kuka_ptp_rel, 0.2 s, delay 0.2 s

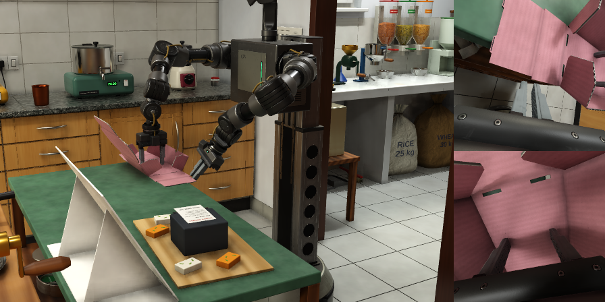R joints 96 -7 -126 69 -57 19 80, 570 -13 15, 0 0 -100, -100 1 0, 70. L joints 84 44 -121 126 -25 -44 -28, 479 176 3, 50 -34 -80, 0 -92 39, 10. Torso joints 696. Base. Camera 1336 1938 618, -47 -84 -26, -87 49 0

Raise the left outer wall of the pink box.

R: GRIP(70.5)
L: PTP_REL {A1 -2.84, A2 0.54, A3 0.87, A4 0.28, A5 7.86, A6 -3.24, A7 -8.03}
